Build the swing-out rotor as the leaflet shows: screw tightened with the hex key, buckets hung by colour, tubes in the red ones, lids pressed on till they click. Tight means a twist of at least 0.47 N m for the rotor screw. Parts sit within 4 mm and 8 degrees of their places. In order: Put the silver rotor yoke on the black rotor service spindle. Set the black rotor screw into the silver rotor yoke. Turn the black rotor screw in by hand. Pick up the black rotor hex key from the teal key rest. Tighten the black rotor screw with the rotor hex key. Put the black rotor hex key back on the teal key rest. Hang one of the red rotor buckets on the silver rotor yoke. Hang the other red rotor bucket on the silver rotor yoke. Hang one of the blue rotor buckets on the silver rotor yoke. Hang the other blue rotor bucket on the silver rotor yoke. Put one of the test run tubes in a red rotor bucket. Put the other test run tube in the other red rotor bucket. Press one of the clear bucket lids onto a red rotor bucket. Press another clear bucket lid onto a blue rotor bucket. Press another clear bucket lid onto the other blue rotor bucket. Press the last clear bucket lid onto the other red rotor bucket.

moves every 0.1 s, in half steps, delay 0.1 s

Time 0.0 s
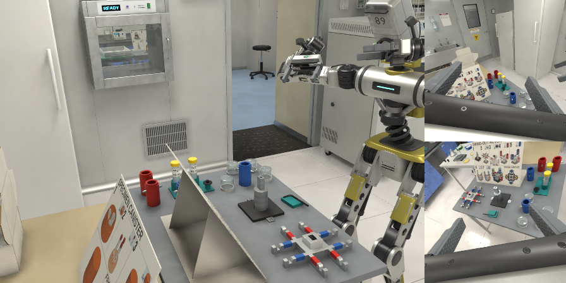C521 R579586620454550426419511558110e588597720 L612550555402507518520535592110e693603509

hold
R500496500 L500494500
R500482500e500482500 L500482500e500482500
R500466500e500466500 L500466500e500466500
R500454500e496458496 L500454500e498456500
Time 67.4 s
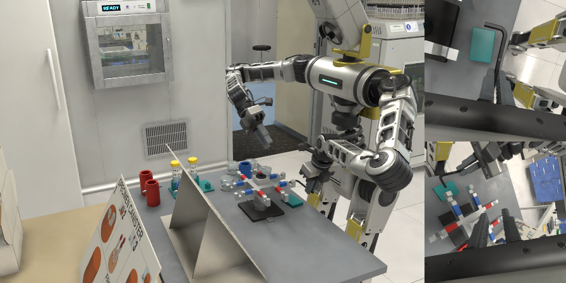C521 R543624552543563435512425435024e522586659 L578664548484592536591500541006e602604458

L483466529519518511500
L481460521522518509500
L480452497522518509500e521450473
L479446473522516509500e540432464
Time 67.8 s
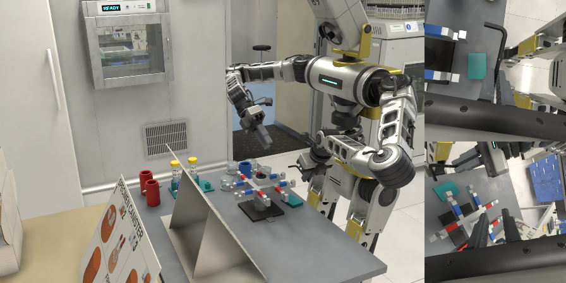C521 R543624552543563435512425435024e522586659 L574655553484584552596502527006e603598455

L484442461522516509500
L490442461519516511500
L491452472519518511500
L483466479521518511500
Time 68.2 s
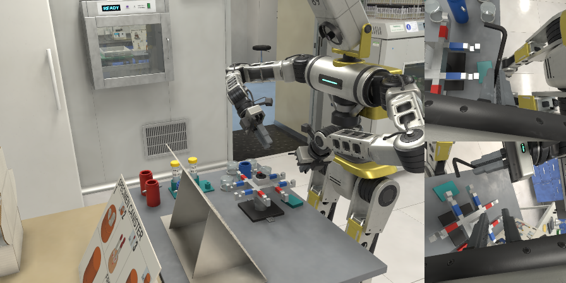C521 R543624552543563435512425435024e523586659 L571643545485574566599506516006e616585448

L451486476521518511500
L423502470520518509500
L419508472518516509500
L429508474518514509500
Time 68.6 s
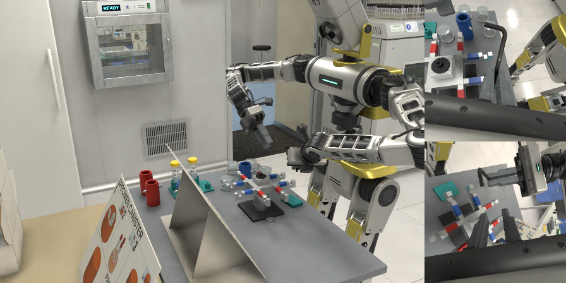C521 R543624552543563435512425435024e522586659 L558640539490562578599511504006e614589449

L449504481514510509500
L469502488508506504500
L484502495504502502500
hold
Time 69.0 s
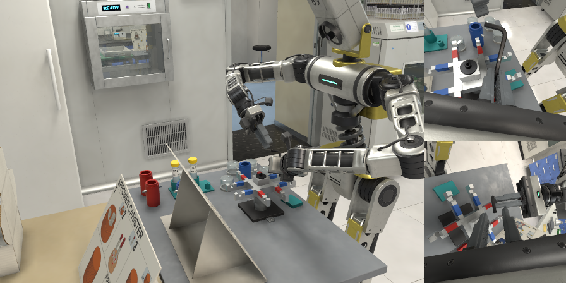C521 R543624552543563435512425435024e522586659 L548641536493554584599515499006e610593451

hold
hold
R504506496500502498500
R508512490500506496500
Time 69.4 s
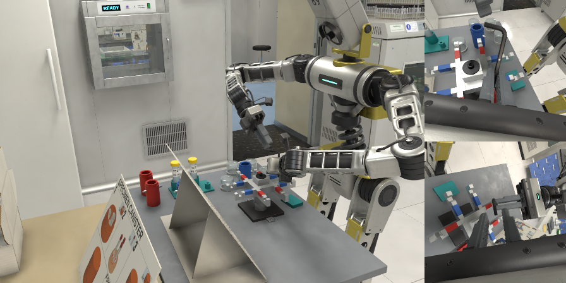C521 R543625551543563435511425435024e522586659 L548641536492554584599516499006e611593451

R515522479500506494500
R522528469500506496500
R524532467
R522530469e486506465
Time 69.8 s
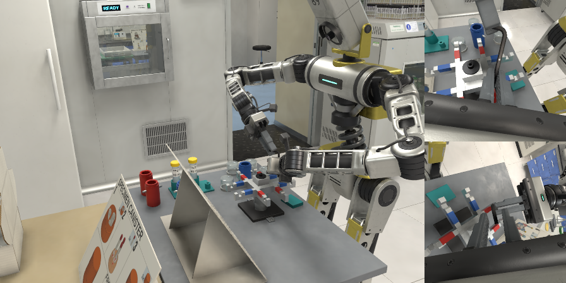C521 R547631545542562433507425434024e520589654 L548641536492554584599516499006e611593451

R513520479e491506474
R507510488500500500500e497506486
hold
hold
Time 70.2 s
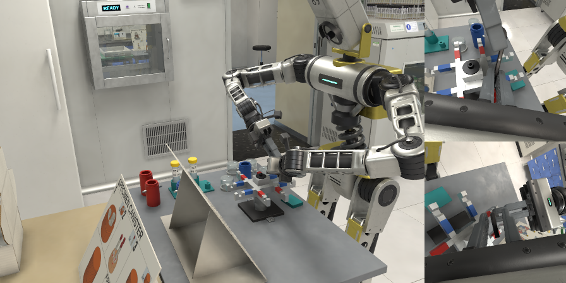C521 R549634542542562433506425434024e519590650 L548641536492554584599516499006e611593451

R500500500500500500476
hold
hold
hold
hold
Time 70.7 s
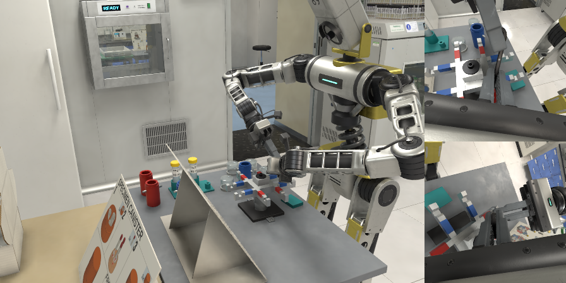C521 R549634542542562433506425434006e519590650 L548641536492554584599516499006e611593451

hold
L500500500500500500540
L500500500500500500540
L500500500500502500536
hold
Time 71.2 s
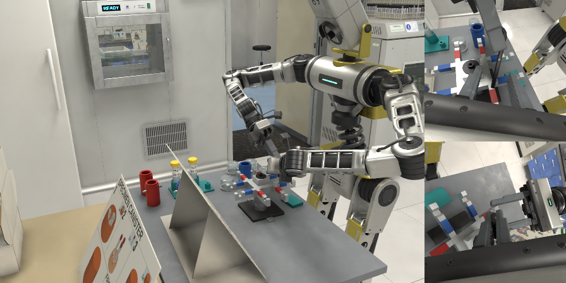C521 R549634542542562433506425434006e519590650 L548641536492554584599516499046e610593451

hold
hold
hold
hold
hold
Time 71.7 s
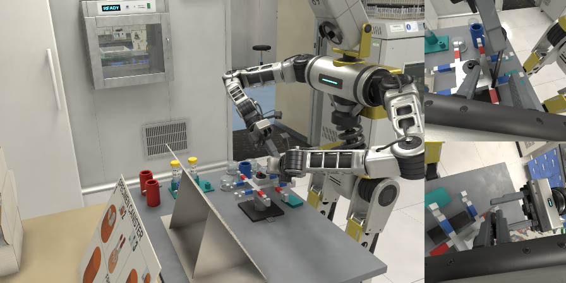C521 R549634542542562433506425434005e519590650 L548641536493554584599516498050e610593451

hold
L500498498
L500496492
R498500498502502498500 L505492484
R498500498502506496500 L509490476
R496498500504512494500 L519494471500500500540
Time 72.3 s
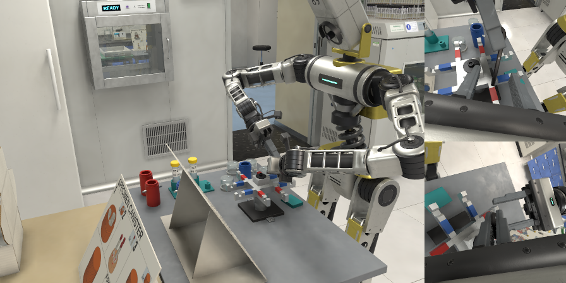C521 R549634542542562434505425434005e519590650 L549640533493554584599516499050e613592450

R494494500506520490500 L534504466
R492492498509524488500 L544514468
R490494498511528487500 L545522474
R490494500511530485500 L539522482
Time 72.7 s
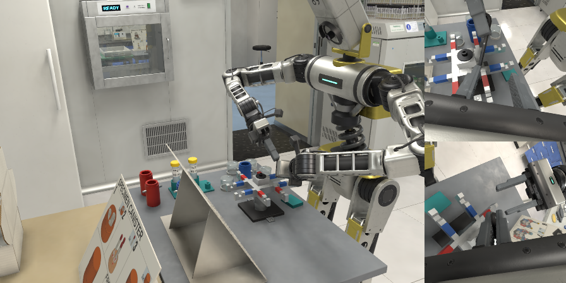C521 R548633541536563431489429430005e519588651 L556642526492554584599516499050e623591448

R490492500511530483500 L529516489
R488492499511530483500 L516510495
R488492499511530485500
R490494500511530485500e498490498
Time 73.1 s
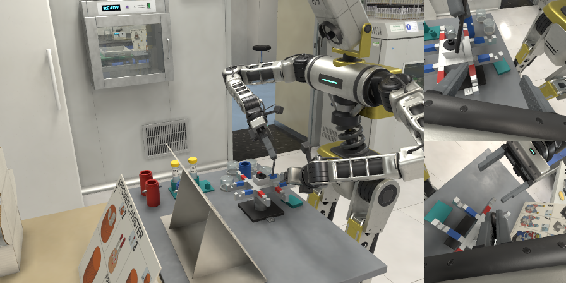C521 R545631541528564429464438430005e519586651 L562645524492554584599516499090e627591448

R490494500511530485500e496486500
R490494500511530485500e498494496 Le498492498
R490494500511530485500
R490494500511530485500
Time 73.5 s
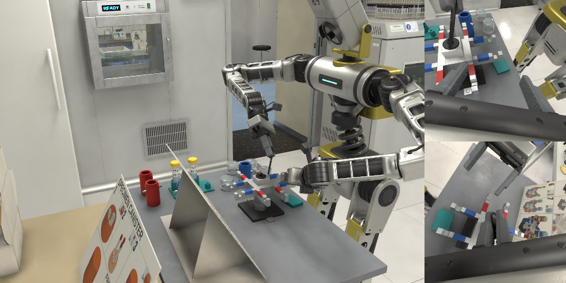C521 R543630541519568429441450437005e518585651 L562645524492554584599516499090e626590448

R490494500511530485500
R490494500511530485500
R490494502511530485500
R490494502511530483500
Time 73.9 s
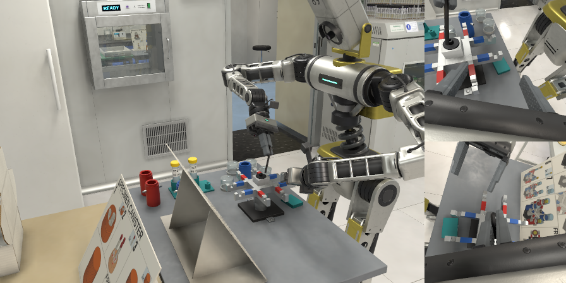C521 R541628541511571431423462449005e518585649 L562645524493554584599516499090e626590448

R490492500511530485500
R492494500513530485500
R492494502511530485500e493486486
R490494502511530485500e493486488
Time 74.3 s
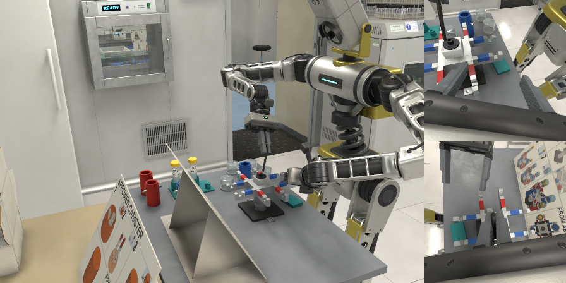C521 R539627542505576436409477466005e516583646 L562645524493554584599516499090e626590448

R492494502511530485500
R492494502511530485500
R490494502511530485500
R492496502511528487500
